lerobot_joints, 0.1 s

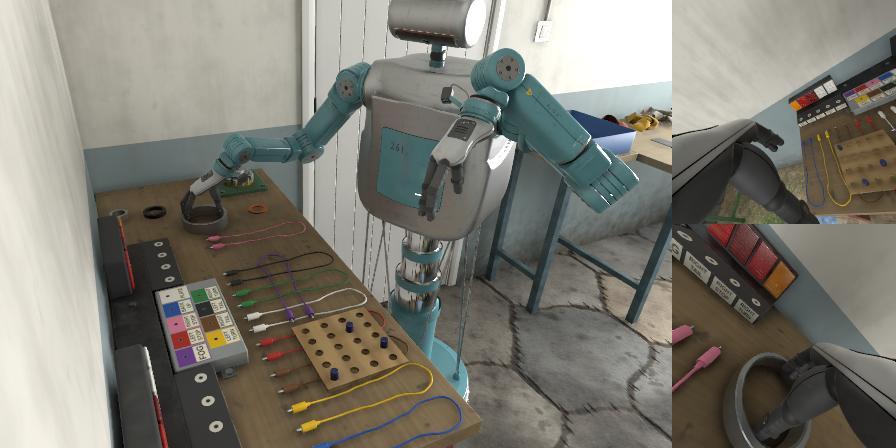R joints -2 38 15 109 16 -76 33, 416 -508 886, -1 -7 -100, 82 -56 3, 82, tips 17 3 127, 21 101 126, 4 99 127. L joints 83 50 -42 113 65 -107 46, 489 265 1215, 0 0 -100, -100 0 0, 96, tips 15 12 123, 21 -106 124, 4 -106 125. Torso joints 355. Base. Camera 1197 582 1578, -69 -53 -49, -62 78 3
{"right_j1.pos": -2.1, "right_j2.pos": 37.7, "right_j3.pos": 15.1, "right_j4.pos": 108.8, "right_j5.pos": 16.4, "right_j6.pos": -76.0, "right_j7.pos": 32.9, "right_grip.pos": 85, "right_thumb_x.pos": 17.1, "right_thumb_y.pos": 3.1, "right_thumb_z.pos": 126.9, "right_index_x.pos": 21.4, "right_index_y.pos": 100.7, "right_index_z.pos": 125.6, "right_middle_x.pos": 4.0, "right_middle_y.pos": 99.0, "right_middle_z.pos": 126.5, "left_j1.pos": 83.1, "left_j2.pos": 49.6, "left_j3.pos": -41.6, "left_j4.pos": 112.9, "left_j5.pos": 64.6, "left_j6.pos": -106.8, "left_j7.pos": 46.4, "left_grip.pos": 100, "left_thumb_x.pos": 15.2, "left_thumb_y.pos": 12.0, "left_thumb_z.pos": 123.1, "left_index_x.pos": 21.2, "left_index_y.pos": -105.7, "left_index_z.pos": 124.2, "left_middle_x.pos": 4.1, "left_middle_y.pos": -106.2, "left_middle_z.pos": 125.3, "t1.pos": 355.2, "forward.pos": 0.0, "left.pos": 0.0, "turn_left.pos": 0.0}

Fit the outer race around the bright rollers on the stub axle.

{"right_j1.pos": -2.2, "right_j2.pos": 37.7, "right_j3.pos": 15.2, "right_j4.pos": 108.9, "right_j5.pos": 16.8, "right_j6.pos": -76.5, "right_j7.pos": 32.8, "right_grip.pos": 100, "right_thumb_x.pos": 20.6, "right_thumb_y.pos": -44.9, "right_thumb_z.pos": 102.9, "right_index_x.pos": 21.4, "right_index_y.pos": 119.2, "right_index_z.pos": 117.6, "right_middle_x.pos": 1.5, "right_middle_y.pos": 141.2, "right_middle_z.pos": 110.3, "left_j1.pos": 83.1, "left_j2.pos": 49.5, "left_j3.pos": -41.6, "left_j4.pos": 112.9, "left_j5.pos": 64.6, "left_j6.pos": -106.9, "left_j7.pos": 46.4, "left_grip.pos": 100, "left_thumb_x.pos": 15.2, "left_thumb_y.pos": 12.0, "left_thumb_z.pos": 123.1, "left_index_x.pos": 21.2, "left_index_y.pos": -105.7, "left_index_z.pos": 124.2, "left_middle_x.pos": 4.1, "left_middle_y.pos": -106.2, "left_middle_z.pos": 125.3, "t1.pos": 355.1, "forward.pos": 0.1, "left.pos": 0.2, "turn_left.pos": 0.0}
